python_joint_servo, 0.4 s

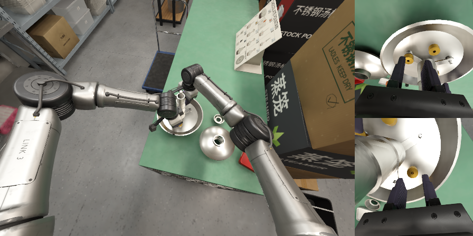R joints 63 4 -62 52 64 -92 -92, 619 -11 112, -13 14 -98, 72 69 0, 33. L joints 89 22 -114 102 79 -56 23, 490 29 125, 10 -17 -98, 87 49 0, 34. Torso joints 473. Base. Camera 221 4 720, 43 3 -90, 6 -100 0
right.servo_j([1.096, 0.065, -1.088, 0.914, 1.123, -1.605, -1.608])
right.gripper.move(0.033)
left.servo_j([1.549, 0.380, -1.991, 1.772, 1.372, -0.978, 0.405])
left.gripper.move(0.034)
torso.move(0.473)
base.move(0.000, 0.000, 0.000)

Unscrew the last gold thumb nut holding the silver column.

right.servo_j([1.098, 0.066, -1.087, 0.919, 1.124, -1.609, -1.604])
left.servo_j([1.553, 0.357, -1.991, 1.783, 1.367, -0.982, 0.432])
torso.move(0.469)
